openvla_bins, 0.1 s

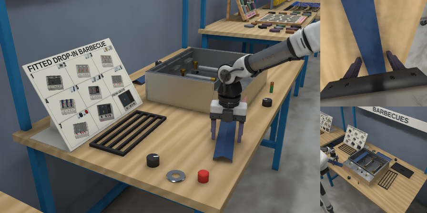R 218 100 1042, 2 91 42, 97 9 -24, 72. Base. Camera 543, -2 -91 -42

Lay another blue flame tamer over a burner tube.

128 128 128 128 128 128 75 128 128 128
